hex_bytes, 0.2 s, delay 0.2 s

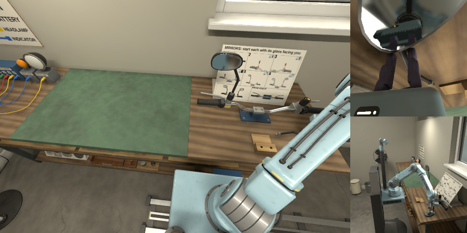R 659 626 326, 0 100 0, -41 0 -91, 22. Base. Camera 647, 0 81 58, 100 0 0

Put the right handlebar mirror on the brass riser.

8067FA80C800800800B1C800800800
